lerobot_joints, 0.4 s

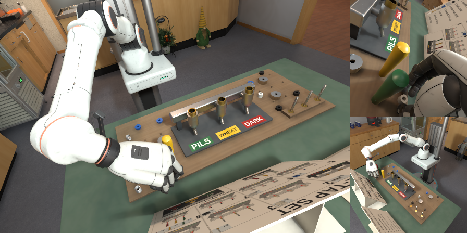R joints 19 56 53 11 91 -130, 758 -93 40, 0 0 -100, 29 96 0, 25, tips 21 43 177, 34 90 179, 9 89 178, -14 57 94, -31 55 84. Torso joints 462. Base. Camera 1016 -73 518, -69 17 -70, 36 92 -14
{"j1.pos": 18.5, "j2.pos": 56.0, "j3.pos": 52.8, "j4.pos": 11.4, "j5.pos": 90.9, "j6.pos": -129.8, "grip.pos": 19, "thumb_x.pos": 21.2, "thumb_y.pos": 42.9, "thumb_z.pos": 176.9, "index_x.pos": 33.9, "index_y.pos": 89.7, "index_z.pos": 178.5, "middle_x.pos": 8.8, "middle_y.pos": 89.2, "middle_z.pos": 178.3, "ring_x.pos": -14.1, "ring_y.pos": 57.3, "ring_z.pos": 93.5, "little_x.pos": -30.7, "little_y.pos": 55.3, "little_z.pos": 84.4, "t1.pos": 462.2, "forward.pos": 0.0, "left.pos": 0.0, "turn_left.pos": 0.0}

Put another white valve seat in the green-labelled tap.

{"j1.pos": 18.5, "j2.pos": 56.1, "j3.pos": 53.7, "j4.pos": 12.1, "j5.pos": 89.8, "j6.pos": -130.1, "grip.pos": 18, "thumb_x.pos": 21.4, "thumb_y.pos": 42.9, "thumb_z.pos": 176.8, "index_x.pos": 33.8, "index_y.pos": 89.7, "index_z.pos": 178.5, "middle_x.pos": 8.8, "middle_y.pos": 89.3, "middle_z.pos": 178.3, "ring_x.pos": -14.2, "ring_y.pos": 57.3, "ring_z.pos": 93.5, "little_x.pos": -30.3, "little_y.pos": 55.3, "little_z.pos": 84.6, "t1.pos": 462.3, "forward.pos": 0.0, "left.pos": 0.0, "turn_left.pos": 0.0}
